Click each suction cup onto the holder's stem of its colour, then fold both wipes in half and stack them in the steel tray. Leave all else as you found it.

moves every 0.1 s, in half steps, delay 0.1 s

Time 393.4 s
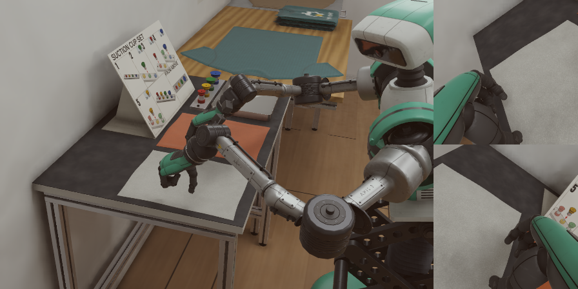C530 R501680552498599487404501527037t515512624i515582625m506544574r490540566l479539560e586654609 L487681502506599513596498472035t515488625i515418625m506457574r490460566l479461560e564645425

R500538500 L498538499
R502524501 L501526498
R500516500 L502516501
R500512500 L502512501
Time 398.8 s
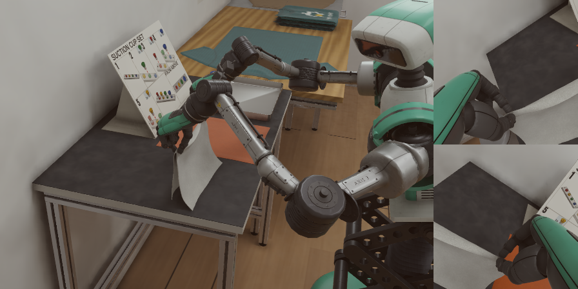C530 R502650554497599487404500527000t515539623i517553624m506545563r490543556l478542551e581640608 L487650505505599514596499472000t516461623i517447624m507455563r490457556l478458551e557636431

R554466589498498499500 L559466588t501492498
R560486595 L563486594
R562498596e562516579 L565496595i501507498
R562502596 L565500595t500491497
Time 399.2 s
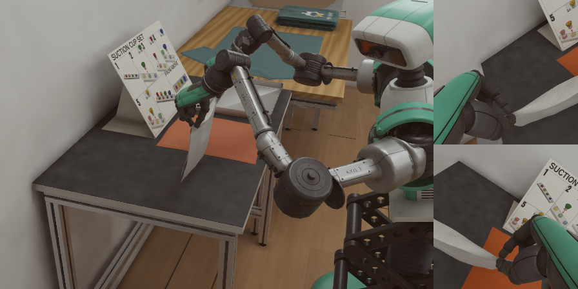C530 R512641570496599486404500527000t515539623i517553624m506545563r490543556l478542551e588640621 L498641521504599513596500472000t516462624i517447624m507455563r490457556l478458551e552633439

R562502596 L565500595i501508497
R562502596 L565502595501498498500t500490497i501508497e479490563
R562502598 L565502595
R563502599 L566500593
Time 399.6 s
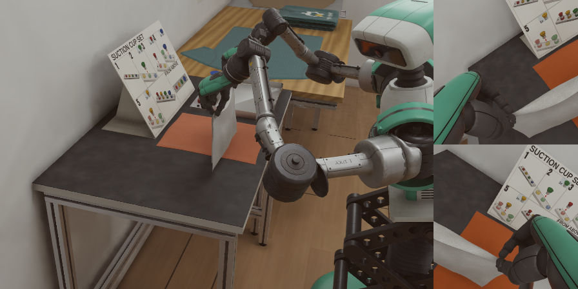C530 R524641589496599486404500527000t515539623i517553624m506545563r490543556l478542551e602643635 L510641540504599513596500473000t515462624i517448624m507455563r490457556l478458551e547632452

R562502596 L564500592
R559502588 L560498586
R550500577501498498500e585488536 L552500577t501490496i502509497
R540500560 L542502558
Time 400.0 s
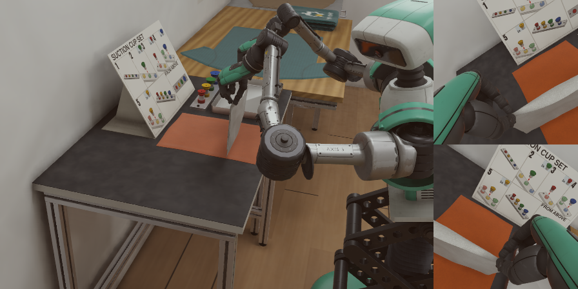C530 R536642608496599486404500527000t515539623i517553624m506545563r490543556l478542551e620644645 L523641559504599513596499473000t515462624i517448624m507455563r490457556l478458551e545629468

R526498540 L528500538
R513500518 L513500518
hold
hold
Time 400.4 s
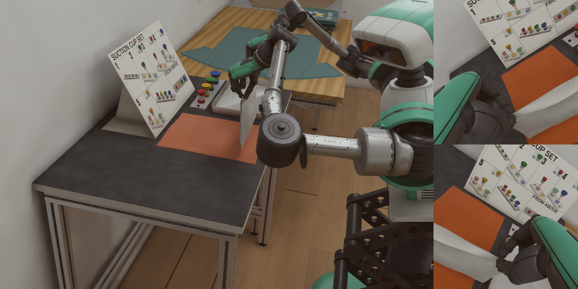C530 R542642617497599486403500526000t515539623i517553624m506545563r490543556l478542551e631642649 L529642568504599513596499473000t516462624i518448624m507455563r490457556l478458551e545628476

hold
hold
hold
hold
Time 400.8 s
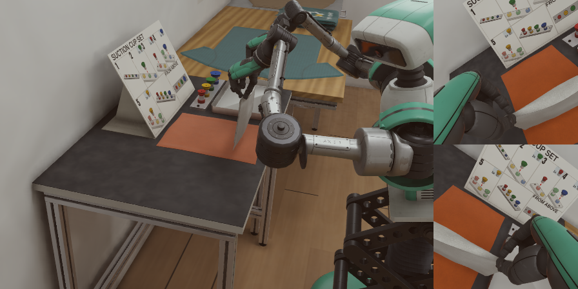C530 R542642617497599486403501526000t515539623i517553624m506545563r490543556l478542551e631642649 L529642568504599513596499473000t516462624i518448624m507455563r490457556l478458551e545628476

R502498501 L501498498
hold
hold
hold
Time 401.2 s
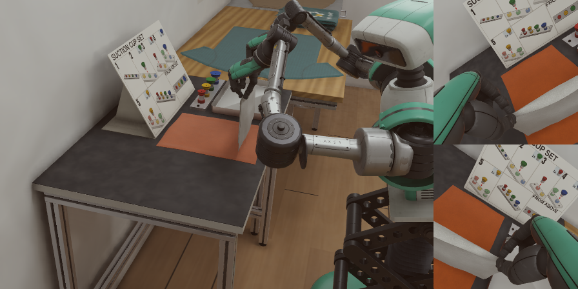C530 R543642617497599487403501526000t515539623i517553624m506545563r490543556l478542551e631642649 L529641567504599513596499473000t516462624i518448624m507455563r490457556l478458551e545628476

hold
B499496500
B498489500
B497479500
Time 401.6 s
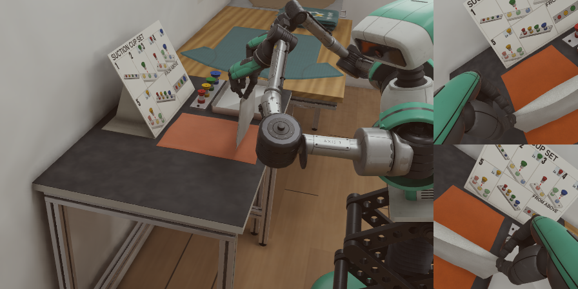C530 R543642617497599487403501526000t515539623i517553624m506545563r490543556l478542551e631642649 L529641567505599513596499473000t516462624i518448624m507455563r490457556l478458551e545628477

B497470500
B496461500
L502500505 B495454501
B494448501
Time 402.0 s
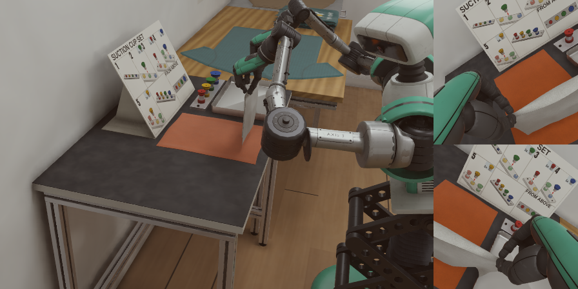C530 R547641627497599487403501526000t515539623i517553624m506545563r490543556l478542551e635642659 L533641578504599513596499473000t516462624i518448624m507455563r490457556l478458551e549628487

B494444501
B493441500
B493439500
B493439500
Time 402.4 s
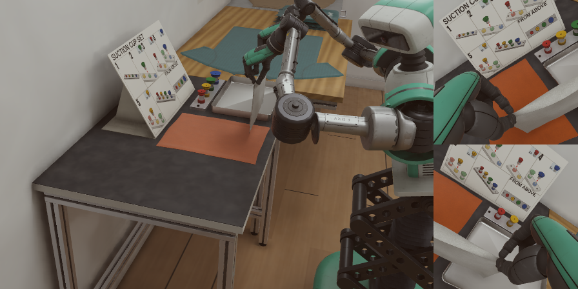C530 R555641648497599487403501525000t515539623i517553624m506545563r490543556l478542551e643642680 L541641598504599513596499473000t516462624i518448624m507455563r490457556l478458551e557628507

B494441501
B494445501
B494450501
B495457500
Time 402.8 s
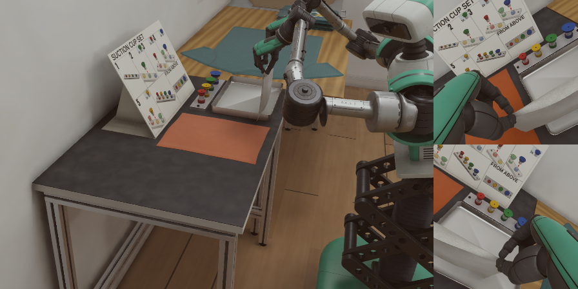C530 R563642670497599486403501525000t515539623i517553624m506545563r490543556l478542551e651642702 L550641620504599513596499474000t516462624i518448624m507455563r490457556l478458551e566628529

B496464500
B497473500
B498482500
B499491500
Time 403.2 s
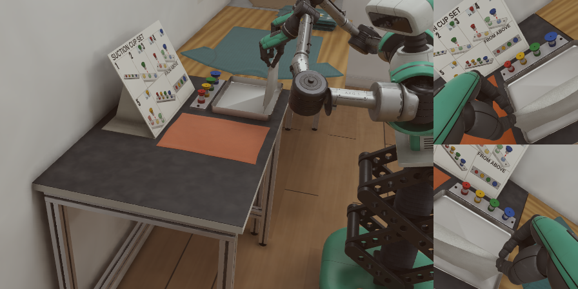C530 R569642684497599486403501525000t515539623i517553624m506545563r490543556l478542551e657642716 L556641635504599513596499474000t516462624i518448624m507455563r490457556l478458551e572628543

hold
hold
hold
hold
